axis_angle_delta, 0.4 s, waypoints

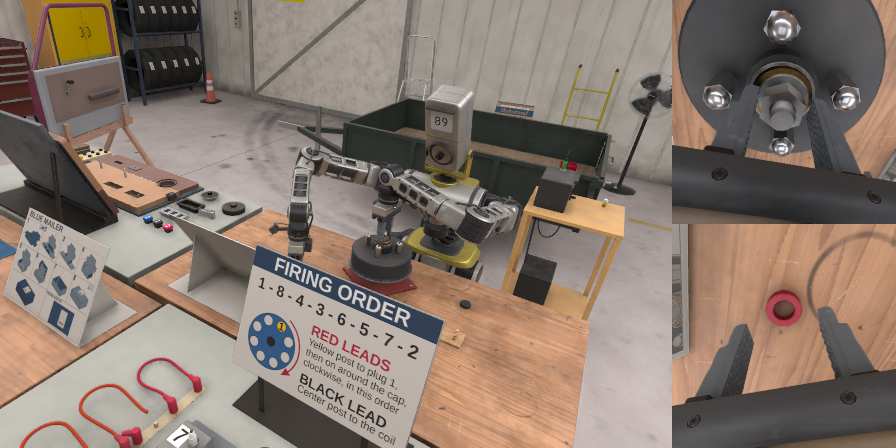R 484 -299 51, 0 0 -100, -87 -49 0, 55. L 303 -85 177, 0 0 -100, 100 -3 0, 41. Base. Camera 1434 422 865, -75 -46 -47, -55 83 6

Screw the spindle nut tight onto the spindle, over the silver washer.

right position: 0.0 0.0 0.0
left position: 0.0 0.0 0.2; rotation: 0.00 0.00 1.00 14.1
base: 0.0 0.0 0.0
